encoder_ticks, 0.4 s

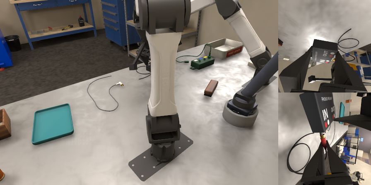R joints 22 41 76 37 32 26, 435 20 93, -11 87 -48, -11 47 88, 10. L joints 31 6 106 45 68 -45, 355 81 98, 13 -51 -85, 98 17 5, 59. Camera -179 548 437, 67 -49 -56, -61 -79 -4
2301,2520,2909,2474,2415,2346,10,2403,2112,3252,2556,2824,1535,59

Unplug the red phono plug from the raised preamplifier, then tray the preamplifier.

2249,2520,2998,2182,2357,2451,0,2384,2076,3404,2525,2625,1521,49
